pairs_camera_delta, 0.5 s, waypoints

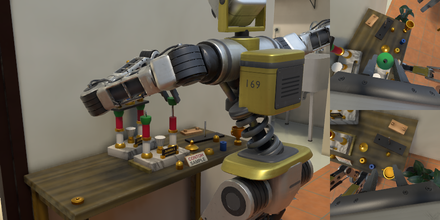R 298 -48 1553, -39 85 35, 33 -23 91, 40. L 28 -44 1407, 39 66 64, 78 14 -62, 41. Base. Camera 532, -1 -97 -24

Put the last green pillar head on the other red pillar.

R: position x=+0 y=+0 z=+0 rotation rx=-0.1 ry=-0.4 rz=-0.7 | L: position x=+0 y=+31 z=+7 rotation rx=+0.1 ry=-0.1 rz=+0.0 grip=-10 | base forward=+0 left=+0 turn_left=+0.0
